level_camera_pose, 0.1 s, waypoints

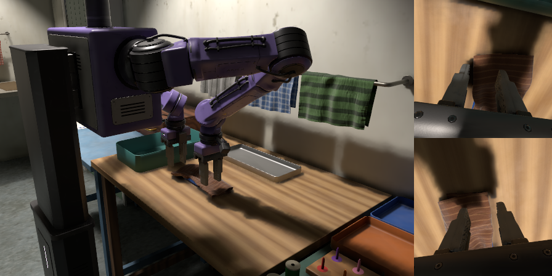R 8 477 1021, 0 100 1, -79 0 -61, 41. L -112 479 1179, 0 100 1, 79 0 61, 41. Base. Camera 536, 0 32 95, 100 1 0
R502619505500600501421500439041 L472620545500600501579500561041 B500500500

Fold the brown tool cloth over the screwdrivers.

R502621504500600501421500439041 L472621544500600500579500561041
